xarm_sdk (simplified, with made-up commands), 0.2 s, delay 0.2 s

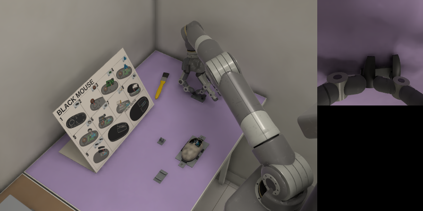R 626 -268 18, -33 23 -92, -93 -25 27, 8, tips 0 -18 157, 30 115 165, 0 14 160, -30 114 166. Base. Camera -78 694 1220, 47 -48 -74, -72 -70 0
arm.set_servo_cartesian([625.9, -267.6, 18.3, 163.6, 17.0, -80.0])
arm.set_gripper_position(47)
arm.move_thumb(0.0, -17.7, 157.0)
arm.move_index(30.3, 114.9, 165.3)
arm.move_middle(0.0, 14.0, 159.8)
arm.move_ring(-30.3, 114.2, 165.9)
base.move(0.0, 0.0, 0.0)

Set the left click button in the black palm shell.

arm.set_servo_cartesian([625.4, -267.0, 26.2, 163.6, 17.0, -80.0])
arm.set_gripper_position(0)
arm.move_thumb(0.0, -15.7, 157.0)
arm.move_index(30.3, 106.7, 170.7)
arm.move_middle(0.0, 10.3, 158.0)
arm.move_ring(-30.3, 111.5, 168.0)
base.move(-0.1, 0.0, 0.0)
